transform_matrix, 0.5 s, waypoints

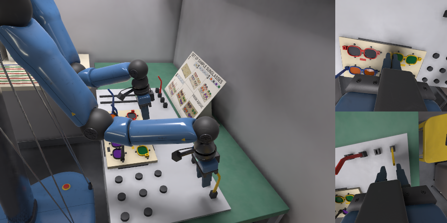R 602 -437 907, 21 1 -98, 0 -100 -1, 30. L 480 -82 931, 20 -1 -98, -1 -100 0, 7. Base. Camera 253 -875 1503, 32 78 -54, 95 -30 13
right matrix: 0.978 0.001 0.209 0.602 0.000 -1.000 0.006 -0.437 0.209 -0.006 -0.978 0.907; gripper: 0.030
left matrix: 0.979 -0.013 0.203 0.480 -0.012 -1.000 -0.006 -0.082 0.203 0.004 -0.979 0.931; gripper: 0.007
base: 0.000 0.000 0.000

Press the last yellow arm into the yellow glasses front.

right matrix: 0.978 0.000 0.210 0.613 0.000 -1.000 0.000 -0.448 0.210 0.000 -0.978 0.906
left matrix: 0.979 -0.013 0.203 0.480 -0.012 -1.000 -0.006 -0.081 0.203 0.004 -0.979 0.931; gripper: 0.000
